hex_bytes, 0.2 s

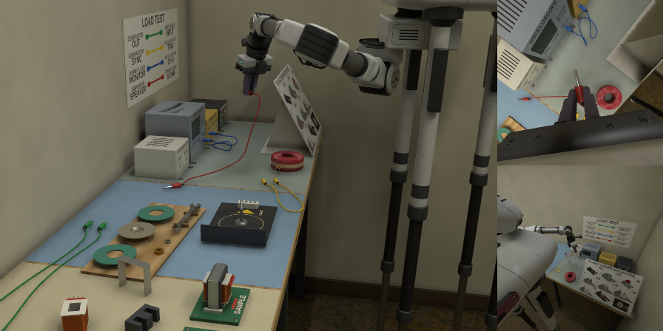R 5 382 1859, -17 96 20, 77 1 64, 14. Base. Camera 640, 0 33 95, 100 -1 0

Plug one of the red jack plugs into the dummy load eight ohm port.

9D794B8E48448086E0FFF800800800
